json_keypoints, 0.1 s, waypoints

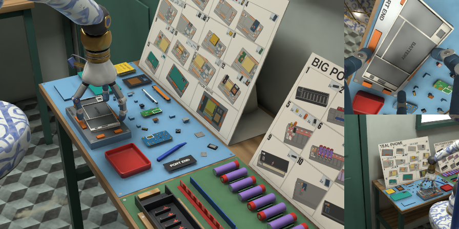R 413 -38 50, 0 1 -100, 100 -1 0, 107, tips 0 -62 146, 53 31 147, -53 31 147. Base. Camera 41 -1073 717, 42 74 -53, 87 -49 0
{"arm": {"points": [412.9, -40.0, 169.8, 349.6, -37.8, 49.8, 476.3, -39.1, 49.8], "thumb": [0.0, -61.6, 146.4], "index": [53.1, 30.8, 146.6], "middle": [-52.7, 30.6, 147.0]}, "base": [0.0, 0.0, 0.000]}

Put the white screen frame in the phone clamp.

{"arm": {"points": [416.9, -20.2, 170.4, 346.1, -15.5, 50.3, 487.8, -26.7, 50.5], "thumb": [0.0, -69.0, 146.3], "index": [60.3, 35.0, 146.4], "middle": [-59.7, 34.7, 146.8]}, "base": [0.2, 0.6, 0.000]}
